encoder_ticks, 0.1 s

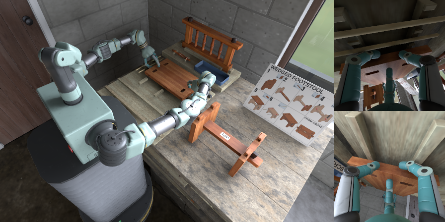R joints 77 5 -77 35 -105 73 24, 705 5 853, 19 49 -85, -93 37 0, 51, tips 0 -33 146, 28 17 147, -29 17 146. L joints 72 40 -65 41 -106 87 -1, 672 361 853, 27 -45 -85, 86 52 0, 50, tips 0 33 146, 28 -16 146, -29 -16 147. Torso joints 336. Base. Camera -39 -584 1790, 42 47 -78, 77 -64 2
2925,2108,1169,2451,850,2880,2322,51,0,-33,146,28,17,147,-29,17,146,2864,2500,1309,2510,843,3036,2038,50,0,33,146,28,-16,146,-29,-16,147,336,0,0,2048

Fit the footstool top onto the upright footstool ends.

2925,2099,1169,2441,849,2879,2322,50,0,-33,147,29,17,147,-28,17,146,2860,2501,1311,2526,842,3029,2054,51,0,33,146,29,-18,147,-28,-17,147,336,0,0,2048
